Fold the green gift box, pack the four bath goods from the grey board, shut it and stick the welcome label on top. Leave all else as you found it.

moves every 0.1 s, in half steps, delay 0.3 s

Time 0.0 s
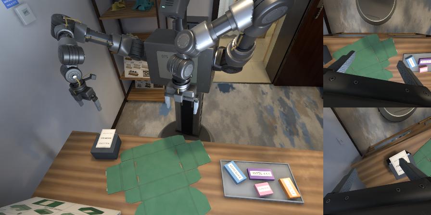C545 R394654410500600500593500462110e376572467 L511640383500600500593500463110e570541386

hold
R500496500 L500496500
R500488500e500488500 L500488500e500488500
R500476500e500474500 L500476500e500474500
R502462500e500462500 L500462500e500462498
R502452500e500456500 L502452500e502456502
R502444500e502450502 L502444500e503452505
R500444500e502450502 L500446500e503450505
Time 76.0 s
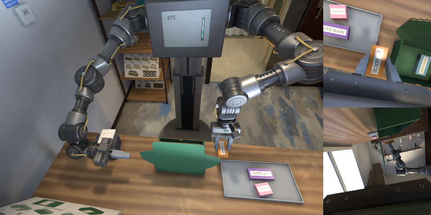C545 R454660340598517486514500599000e412609408 L549675352497595469401500511040e609582369

L400524506e402518504
L427546498500502502500e430532509
L459568493
L483582491
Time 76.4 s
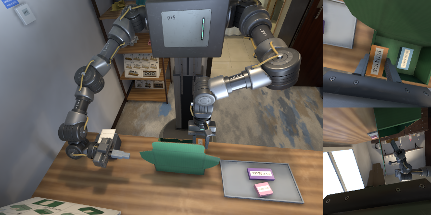C545 R454660340598517486514500599000e412609408 L527677356496595469401500513040e586585367

L494580489
L499568492
L501552496500500500514
L502532500
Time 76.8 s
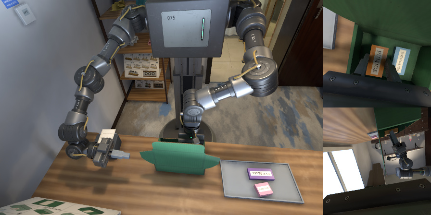C545 R454660340598517486514500599000e412610408 L518690355496595470401500514040e575593369

hold
hold
hold
L500500500
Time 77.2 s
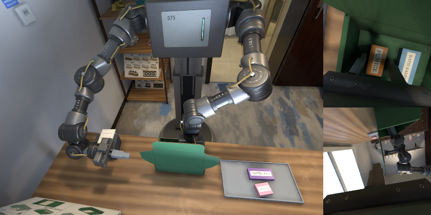C545 R454660340598517486514500599000e412610408 L518700354496595470401500514054e573601371

hold
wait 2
L501474504
L501446506
L501420508
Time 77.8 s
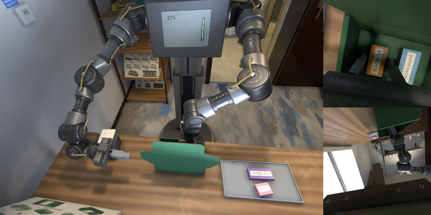C545 R454660340598517486514500599000e412610408 L518700354495595470401500514054e574601371

L504414511
L517416509
L538428506500502500500e538444488
L567454501500508500500e571456489
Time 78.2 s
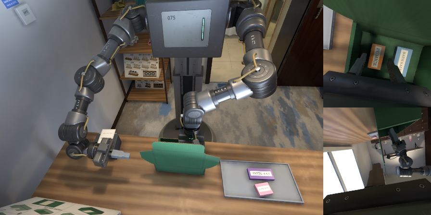C545 R454660340598517486514500599000e412610408 L518689355495595469401500514054e575596369

L592476495500512500500
L609490487500516500500
L614494482500520500500
L611498475500528500500
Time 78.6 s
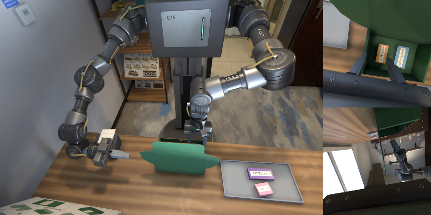C545 R453660340598517486514500599000e412609408 L527676356494595469402500518054e583585367

L610498471500532498500
L609500465500536498500e634488538
L606500460500540500511e620488546
L601504451502546500500e604492547
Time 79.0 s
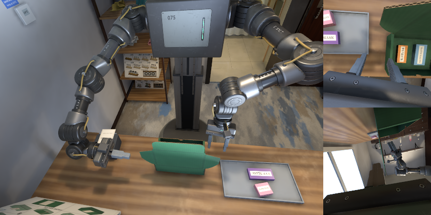C545 R454660340598517486514500599000e412609408 L549675352489595470406500533054e608583368

L594508442500552500500e580494541
L583512436500558500500
L570516430500562500500
L554516428500562500500
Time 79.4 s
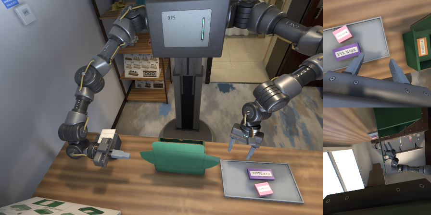C545 R454660340598517486514500599000e412610408 L570676343482595475419500558065e632581377

L544522428500562500500
L540522429500560500500
L535520433498556500500
L527516448498546500500
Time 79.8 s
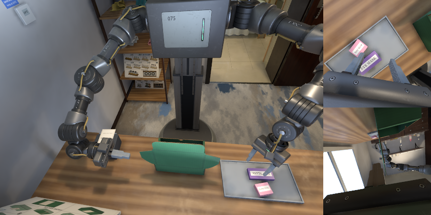C545 R454660340597517486514500599000e412610408 L583679329473595485449499586065e638581380

L520510463498534500500
L511504480500518500500
hold
hold
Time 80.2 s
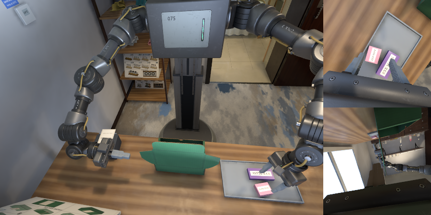C545 R454660340597517486514500599000e412610408 L589683317469595495482499598065e627583375

hold
hold
L496524499498500500497
L492548501500500500496
